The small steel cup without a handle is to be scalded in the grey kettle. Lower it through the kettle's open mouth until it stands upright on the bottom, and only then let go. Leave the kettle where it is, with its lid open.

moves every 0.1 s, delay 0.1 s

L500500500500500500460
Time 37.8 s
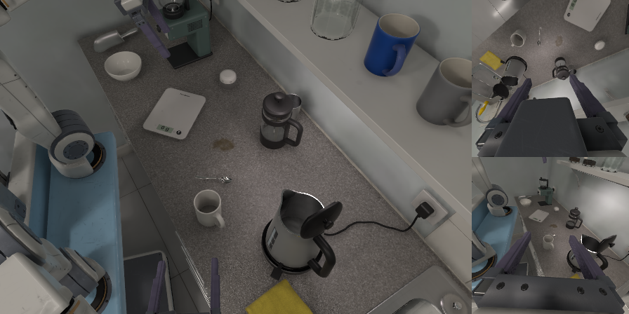C556 R479655298497538592600498504080e431598282 L460635422535594504490499599080e382596377

L502502502501502500460
L504505505502504500460
L510513510504509499488
L517521517507516499500
L525530525511523498500
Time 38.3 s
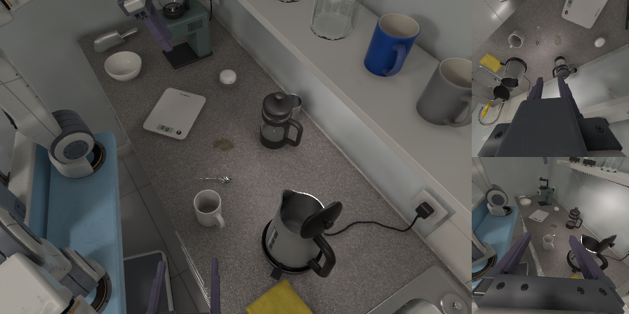C556 R479655298497538592600498504080e431598282 L462638424536593505496496600030e382596377

L532538532514529498500
L536543537516533498500
L539546539517535498500
L540546541519535497500
L540547541519535497500
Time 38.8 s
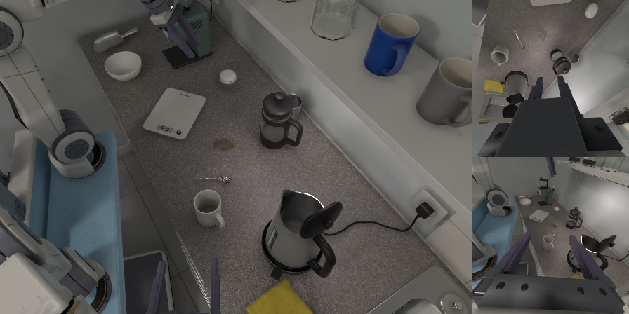C556 R479655298497538592600498504080e431598282 L477656439541591507541474588030e395595387

L539546542520535498500
L539547542521535498500
L540547542522535499500
L540547542522535499500
L540546541522534499500
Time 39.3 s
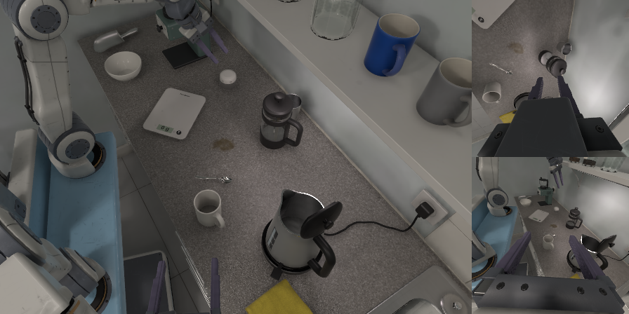C556 R479655298497538592600498504080e431598282 L492673454547588510572455553030e408597398

L540547540523534499500
L541547539523534499500
L542548537524534500500
L542549536524533500500
L543550533525532500500
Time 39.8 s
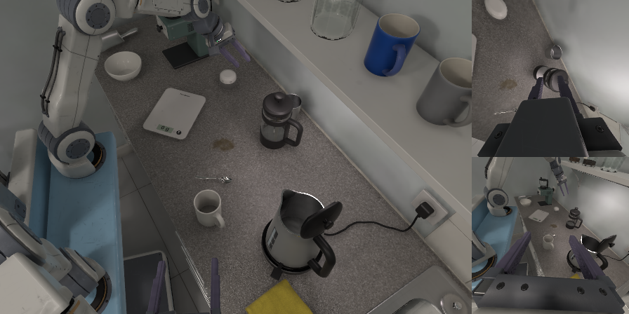C556 R479655298497538592600498504080e431598282 L508692470553584513585447498030e424607414

L543551531525532500500
L544552528526532501500
L544553525526532501500
L545554522527531501500
L545555519527531501500
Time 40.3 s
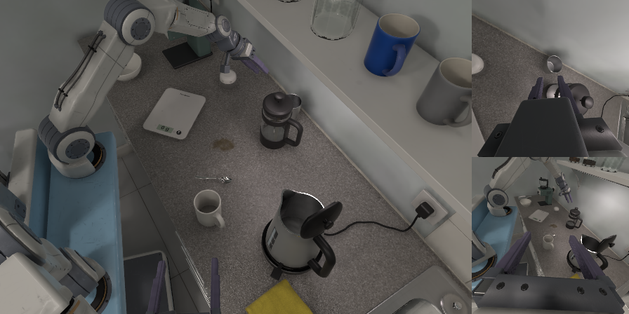C556 R479655298497538592600498504080e431598282 L528716483559579517570460440030e443628430

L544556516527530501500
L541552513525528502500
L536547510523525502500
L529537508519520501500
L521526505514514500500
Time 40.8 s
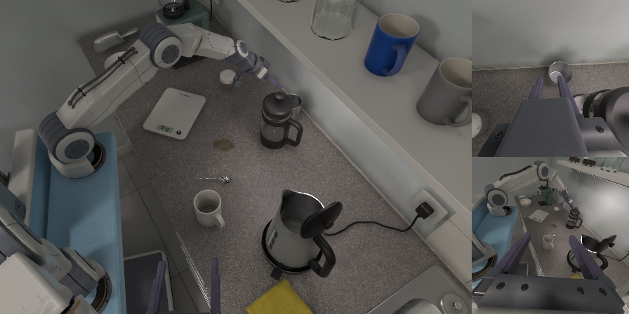C556 R479655298497538592600498504080e431598282 L542735488563575519544485411030e452647435

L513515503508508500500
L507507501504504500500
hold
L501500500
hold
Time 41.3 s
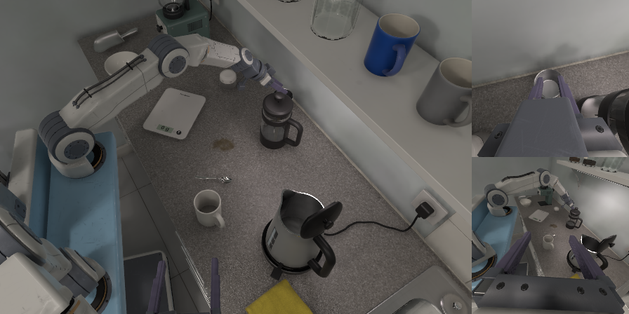C556 R479655298497538592600498504080e431598282 L546741489565573520535495406030e456657436

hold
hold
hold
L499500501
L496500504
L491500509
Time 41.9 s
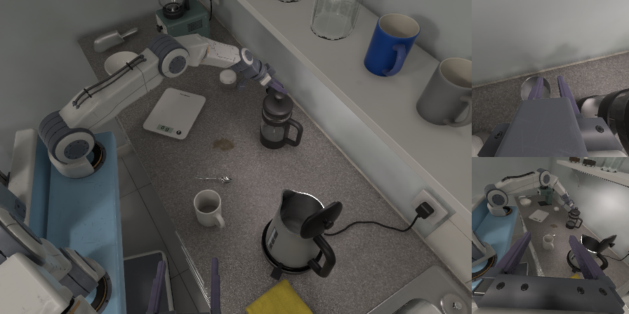C556 R479655298497538592600498504080e431598282 L546741489565573520535494406030e456657436

L483501518
L475503527
L471506534
L471509536
L478510529
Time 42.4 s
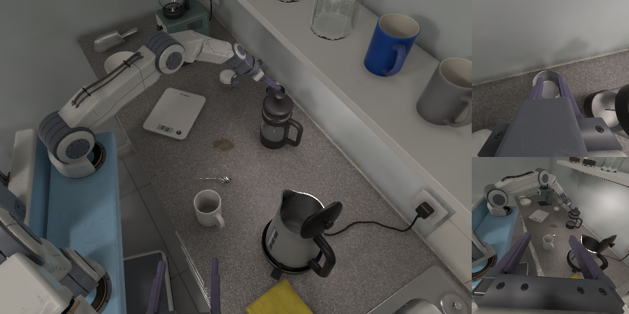C556 R479655298497538592600498504080e431598282 L539741496565573520535494406030e452657441

L486510521
L494507511
hold
hold
hold
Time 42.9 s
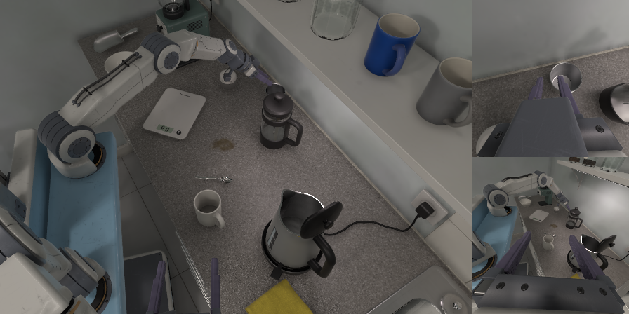C556 R479655298497538592600498504080e431598282 L534745505565573520534494406030e449662445

hold
L503503500
L506507500500500499500
L511515500
L514520501
L514520502
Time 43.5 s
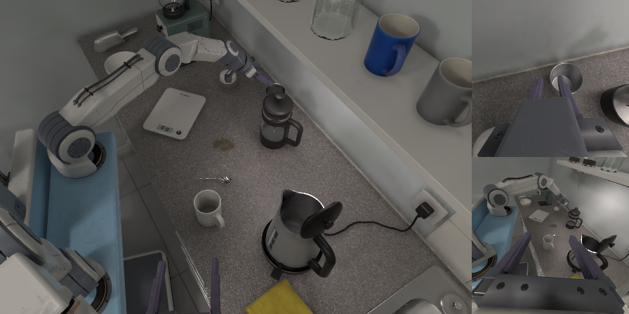C556 R479655298497538592600498504080e431598282 L536748505566573520535494406030e450668445

L511516502
hold
L503504501
hold
hold
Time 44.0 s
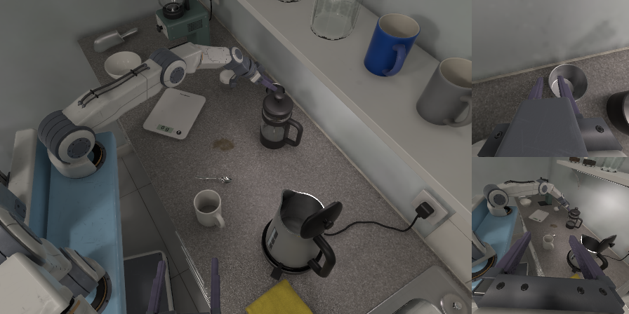C556 R479655298497538592600498504080e431598282 L539753505566573520535494406030e451675445

hold
hold
L500500500500500500470
hold
hold
hold
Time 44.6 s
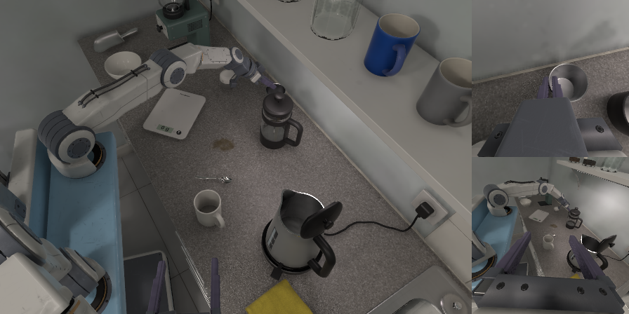C556 R479655298497538592600498504080e431598282 L539753506566573520535494406006e451675445

hold
hold
L499496499
L497492498
L491486494500501500500
L482482488500503500500
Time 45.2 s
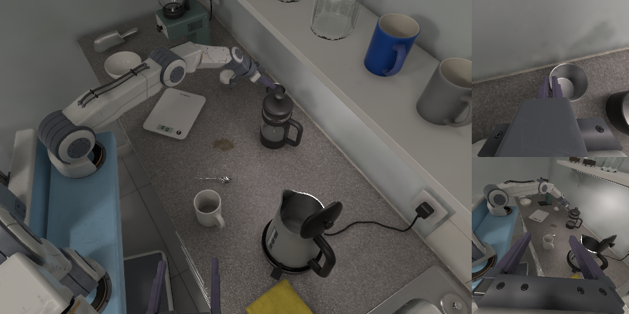C556 R479655298497538592600498504080e431598282 L539752505566573520534494406006e451674445

L470483480500507500500
L460487474500511500500
L455493470500515500500
L453497468500518500500
L454502467500518500500
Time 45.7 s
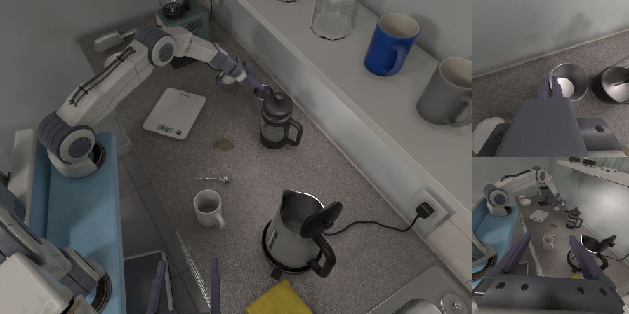C556 R479655298496538592600498504080e431598282 L525747496568573511522494403006e446655446

L456506468500516500500
L462511473500512500500
L471515480
L482515488
L490514493499502500500
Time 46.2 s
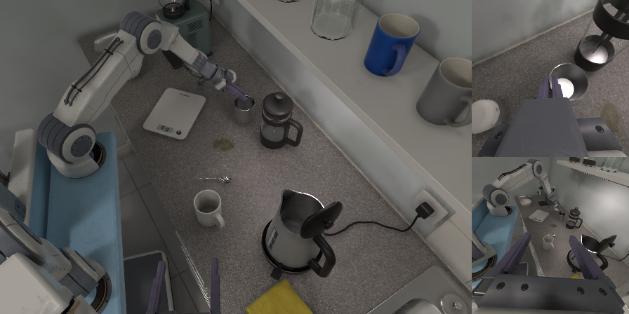C556 R479655298496538592600498504080e431598282 L510750486569573500505495400006e439647448

hold
hold
L500501500
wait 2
L500501500500500500522
hold
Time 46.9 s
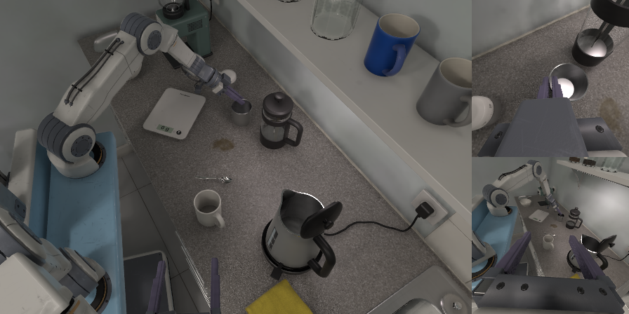C556 R479655298497538592600498504080e431598282 L508753484569573498504494400006e438649449

hold
hold
L500500500500500501500
L500500500500500504500
L500500500501500509500
L499499499501500514500
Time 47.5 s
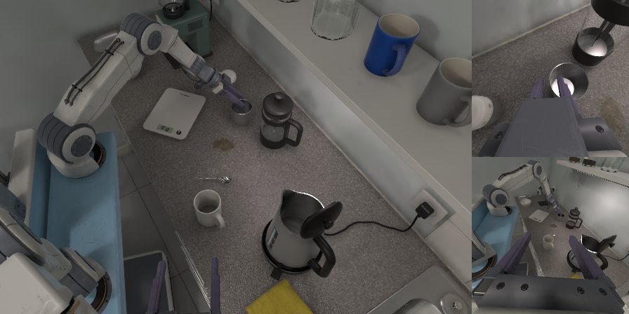C556 R479655298497538592600498504080e431598282 L508753484567574498504494400028e439648448

L499499499501500519500
L499499500501501522500
L499499501501501524500
L498499501501500524500
L497499501501500525500
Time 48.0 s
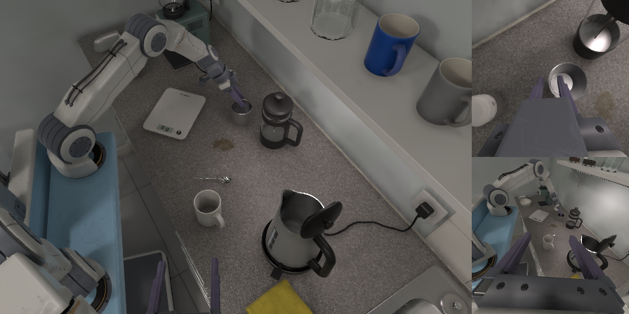C556 R479655298497538592600498504080e431598282 L508753484548588498503496400028e443647444

L496499501501500526500
L496499501502500525500
L495499502502500524500
L496498502502499521500
L497499501501499517500
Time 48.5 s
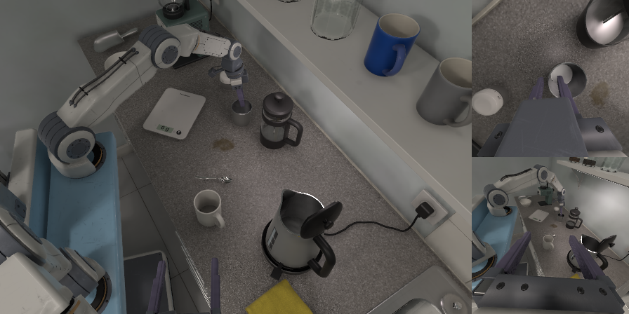C556 R479655298497538592600498504080e431598282 L507752484513599499503499400028e452657440

L498499500501499511500
hold
hold
hold
L500500500
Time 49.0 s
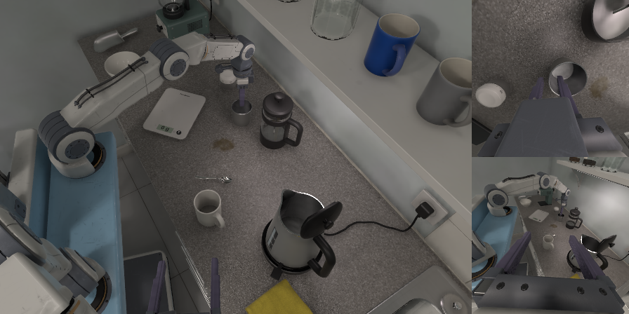C556 R479655298497538592600498504080e431598282 L506752484500600500505500400028e455662439

hold
L500500500500500500472
hold
hold
hold
hold
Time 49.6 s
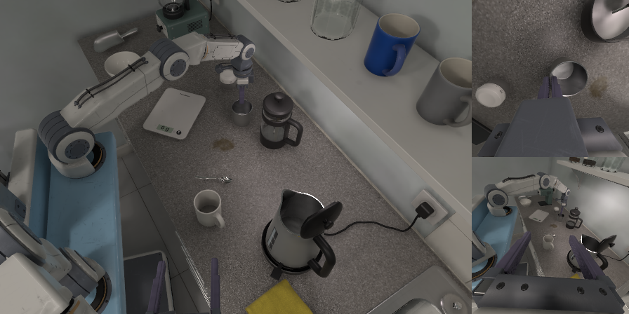C556 R479655298497538592600498504080e431598282 L506752484500600500504500400004e455662439

hold
L500496499
L499490497
L497481488
L495473477500498500500
L493467461499496500500
L492463448499494500500
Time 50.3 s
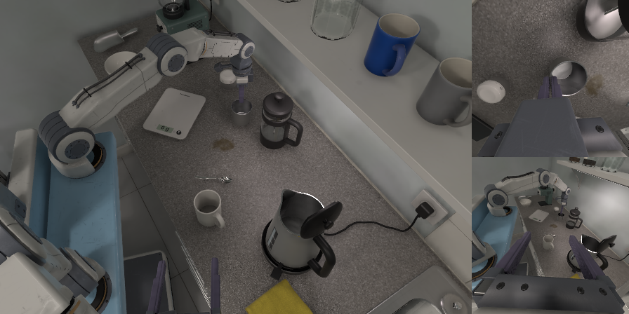C556 R479655298496538592600498504080e431598282 L506747481500600501505501400004e454655437

L493461438499493500500
L495459432498493500500
L498459430498493500500
L501459429498493500500
L504458430498492500500
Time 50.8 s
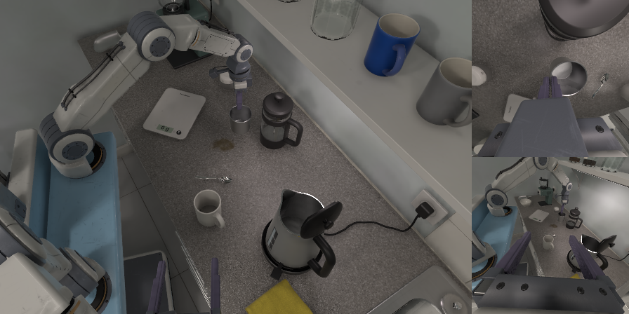C556 R479655298496538592600498504080e431598282 L504732457501600500514500401004e450631423

L508457431498492500500
L511457432498492500500
L515457432499492500500
L518457433499493500500
L521458433499493500500
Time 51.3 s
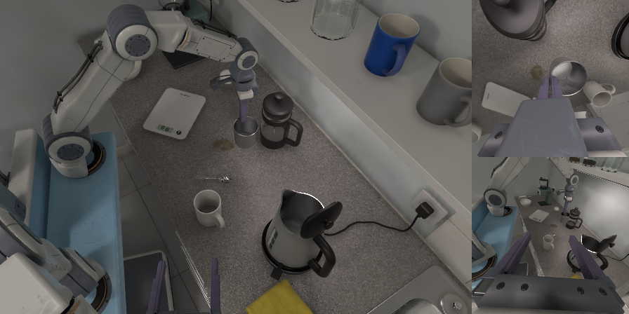C556 R479655298496538592600498504080e431598282 L507715429501600498525498403004e446617406

L524459434498493500500
L526462433498492500500
L528465432498492500500
L530470431499492499500
L532475430499492499500
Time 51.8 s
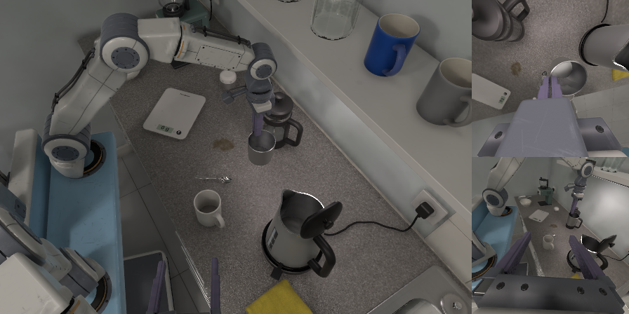C556 R479655298497538592600498504080e431598282 L516699402501600497535497406004e446614393

L534480429499493499500
L534487430498493500500
L533494432498493500500
L529500440498494500500
L525502450499495499500
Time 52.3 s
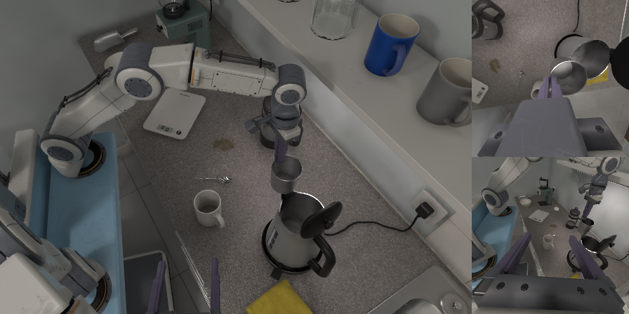C556 R479655298497538592600498504080e431598282 L530691374502600496545496411004e456623381

L519503464
L513502476
L508502486
hold
hold
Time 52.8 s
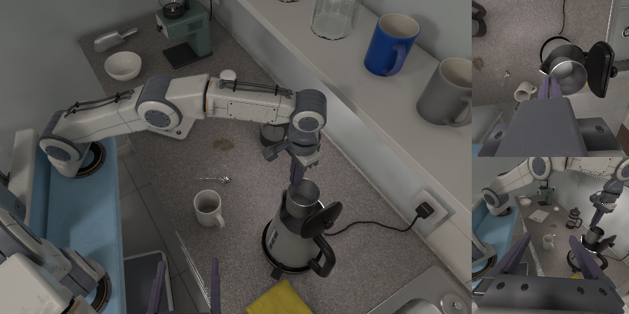C556 R479655298497538592600498504080e431598282 L537692359503600495549495413004e464635374

hold
L500499500
hold
L500501500
L500505500
L501513498
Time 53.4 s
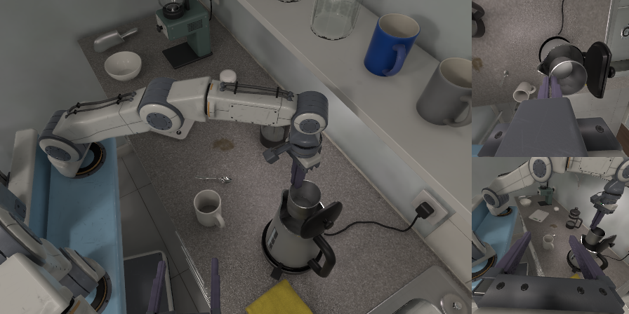C556 R479655298497538592600498504080e431598282 L538693358503600495549494413004e464636374

L503522495500499500500
L504534493499498500500
L505544492
L505551492
L505555492501500500500
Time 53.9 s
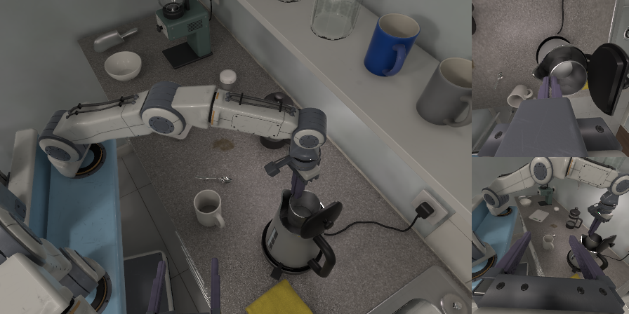C556 R479655298497538592600498504080e431598282 L539704356503600495550494414004e465638373

L505556492502500500500
L506557490503500501500
L506554490503500502500
L506551489503500502500
L505543491503500502500
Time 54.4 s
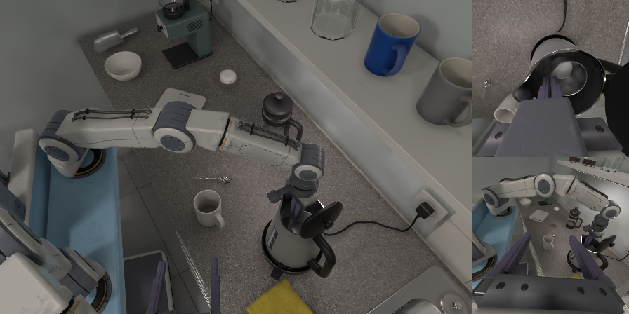C556 R479655298497538592600498504080e431598282 L542729352501600498550498414004e471653369

L504535493503500501500
L503526495
L502520497
L501515499
L500514500
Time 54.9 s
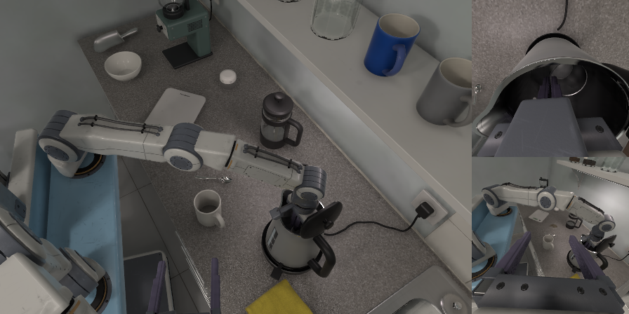C556 R479655298497538592600498504080e431598282 L543740350500600501550501414004e473663366

L500512500
L500510500
L500507500
hold
hold
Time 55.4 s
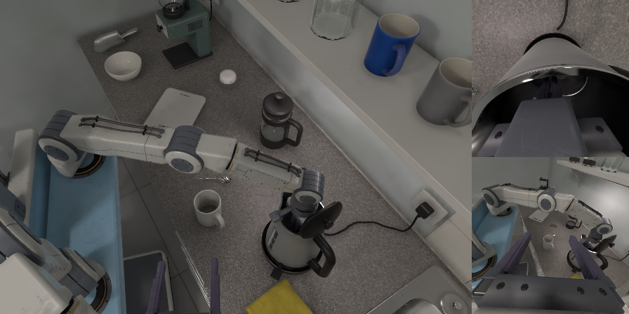C556 R479655298497538592600498504080e431598282 L543744350500600500550500413004e473666366

hold
L500500500500500500500
hold
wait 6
L500500500500500500516
hold
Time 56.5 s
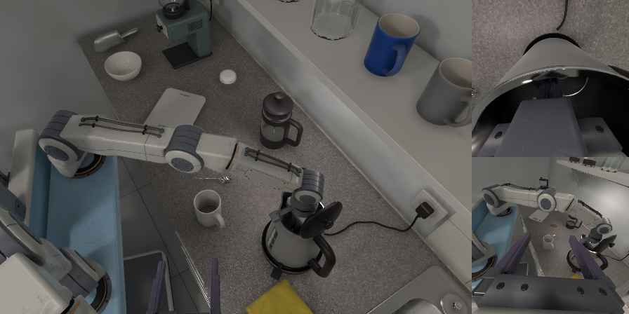C556 R479655298497538592600498504080e431598282 L543744349500600500550500413020e473665366

hold
hold
L499496500501500501500
L498491500
L499478500
L500463500
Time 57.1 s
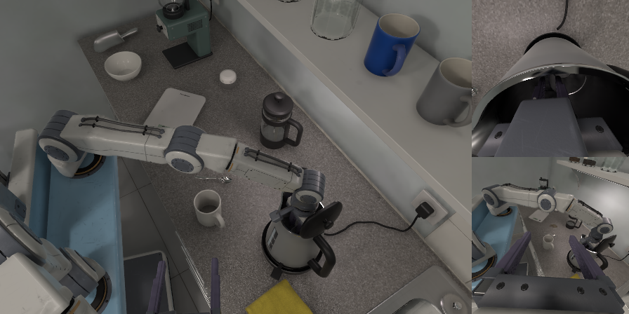C556 R479655298497538592600498504080e431598282 L543742349500600501550501413020e473666366

L500448500
L500438500
L499440501
L498447502
L496454503e503509500
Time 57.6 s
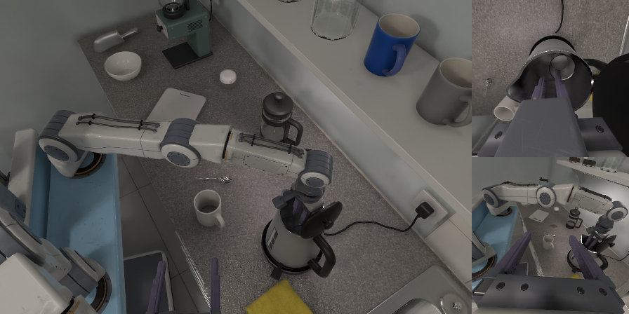C556 R479655298497538592600498504080e431598282 L543721349500600501550501413020e472659366

L493456506e498485503
L488457512
L481456518
L475460523
L472467526
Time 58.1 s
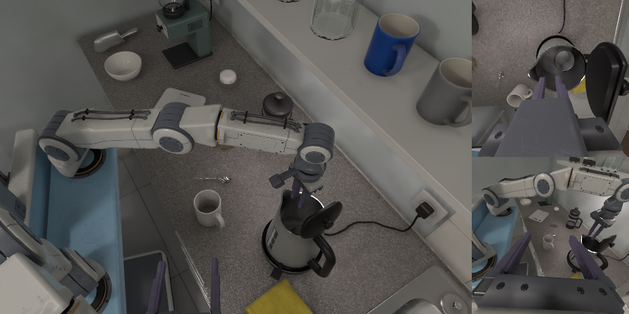C556 R479655298496538592600498504080e431598282 L539703354500600501550501413020e469649368

L475478523
L481486518
L488493510
hold
hold
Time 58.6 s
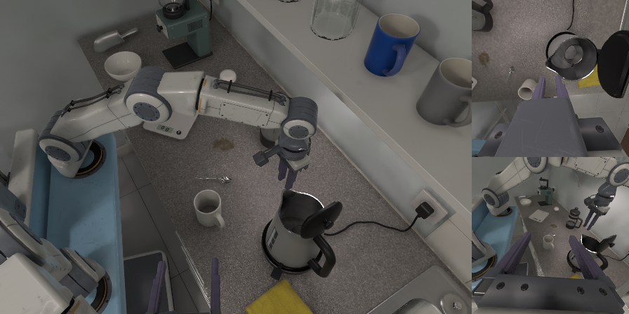C556 R479655298496538592600498504080e431598282 L531695361500600501550501413020e459629374

hold
hold
hold
hold
hold
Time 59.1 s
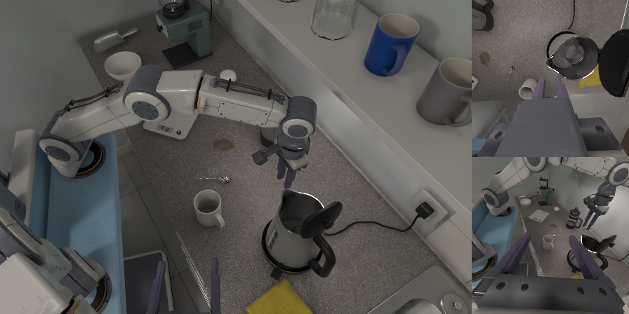C556 R479655298497538592600498504080e431598282 L531695361500600501550501413020e459628374

hold
L500500501
hold
hold
hold
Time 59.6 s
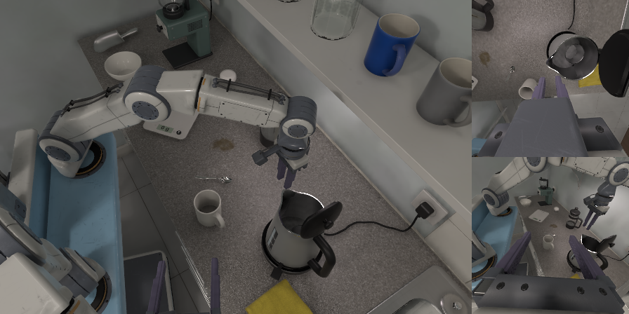C556 R479655298497538592600498504080e431598282 L531695361500600501550501413020e459628374

done
